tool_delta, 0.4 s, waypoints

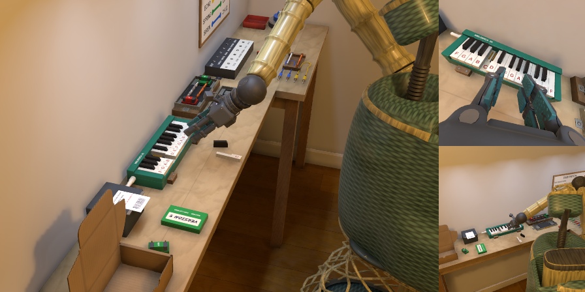R -50 872 1433, -72 69 12, 17 0 99, 36. Camera 973, 2 54 84, 100 -3 0

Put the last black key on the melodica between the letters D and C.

R446571456516501485501
